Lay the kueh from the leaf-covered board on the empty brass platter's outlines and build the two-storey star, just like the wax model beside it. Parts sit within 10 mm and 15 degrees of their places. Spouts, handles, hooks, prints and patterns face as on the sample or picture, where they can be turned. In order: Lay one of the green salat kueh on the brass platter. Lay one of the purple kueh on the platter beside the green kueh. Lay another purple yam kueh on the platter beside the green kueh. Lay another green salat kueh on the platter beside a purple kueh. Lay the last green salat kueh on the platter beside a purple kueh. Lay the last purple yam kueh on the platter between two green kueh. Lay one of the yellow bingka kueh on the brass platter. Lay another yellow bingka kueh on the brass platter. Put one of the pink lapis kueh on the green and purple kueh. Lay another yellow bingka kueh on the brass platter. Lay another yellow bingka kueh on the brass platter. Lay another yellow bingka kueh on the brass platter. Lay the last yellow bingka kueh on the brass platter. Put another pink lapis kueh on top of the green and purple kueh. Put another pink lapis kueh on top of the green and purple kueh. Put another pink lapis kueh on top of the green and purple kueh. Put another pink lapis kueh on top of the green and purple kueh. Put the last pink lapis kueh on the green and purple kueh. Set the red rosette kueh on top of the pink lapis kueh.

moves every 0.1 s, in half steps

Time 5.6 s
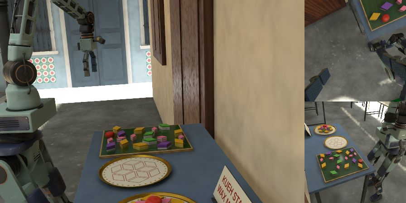C513 R417560667500600501495501400138e379456597

B514483524
B512485522
B511486519
B509488516
B508490514
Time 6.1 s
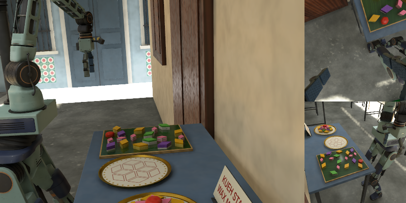C513 R416560664500600501503501400138e384456590

B506492512
B504494509
B503496506
B502498503
hold
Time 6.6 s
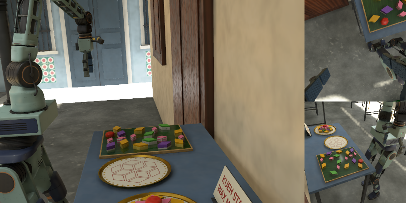C513 R416560663500600501505501400138e385456588

hold
hold
R513508495500506500460
R532516489498514499460
R552526483498522499460
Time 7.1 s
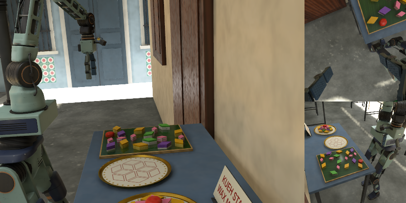C513 R420562661500600500498500400120e387456589

R568536477500528500460
R583544471500530500460
R590546470500530500460
R591548468500530500465
R593550467501530498500
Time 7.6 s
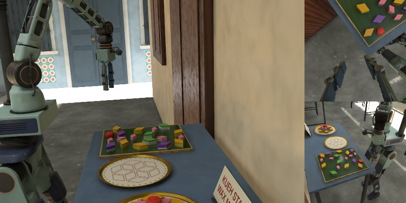C513 R443575653499600500470500405049e397460593

R593550467501530498500
R592548469499530497500
R593548467499530497500
R592548469501528498500
R595550468501530498500
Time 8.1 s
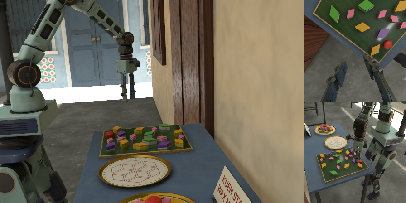C513 R469588645499600500445500417050e412468598

R593550467501530498500
R591548468501530498500
R592548469501530498500
R592548469499530497500
R592548469499530497500
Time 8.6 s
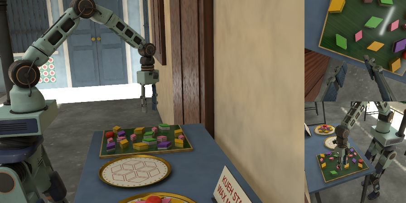C513 R494601636499600500423499436050e429481601

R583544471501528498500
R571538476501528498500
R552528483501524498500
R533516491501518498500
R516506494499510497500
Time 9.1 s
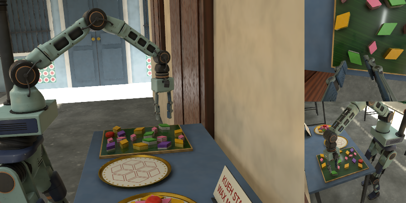C513 R509609631499600500411499454050e440494602

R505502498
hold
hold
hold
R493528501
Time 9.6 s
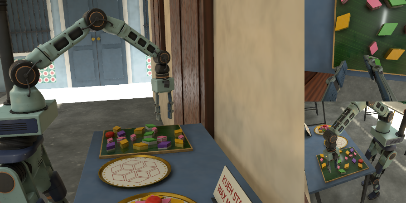C513 R510610631500600500411500454050e440495602

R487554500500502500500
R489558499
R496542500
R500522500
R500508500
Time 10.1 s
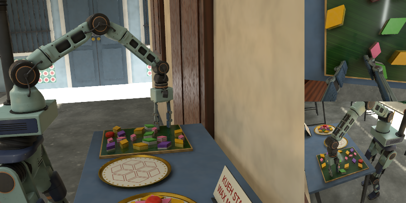C513 R508621631500600500411500455050e442500604

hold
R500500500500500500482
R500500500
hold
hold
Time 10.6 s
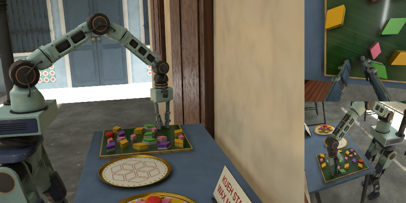C513 R508621631500600500411500455032e442499604

hold
hold
R500478500
R500456500500498500518
R497452501500490500500
R493462501500482500500
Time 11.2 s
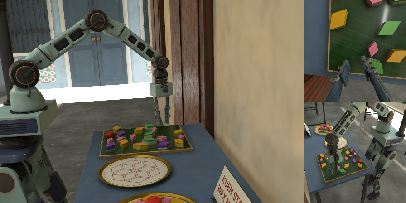C513 R507614631500600500412500452038e440495603

R487476500500472500500
R482486500499464502500
R478494500501460503500
R476496500501460503500
R476498500500462500500
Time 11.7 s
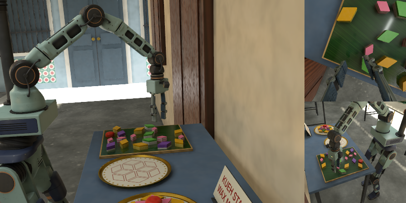C513 R502610631500600500432500427050e438490600

R477500502500462500500
R475500501500462500500
R476500500500462500500
R475500501499462502500
R475502501499462502500
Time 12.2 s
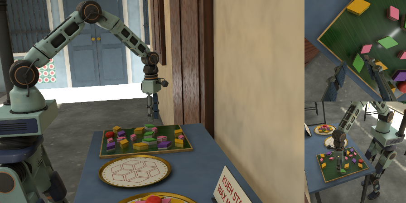C513 R496610631500600500463500407050e436486597

R477502502502462501500
R482502500500462500500
R487502500499468502500
R492504503499476502500
R496504500
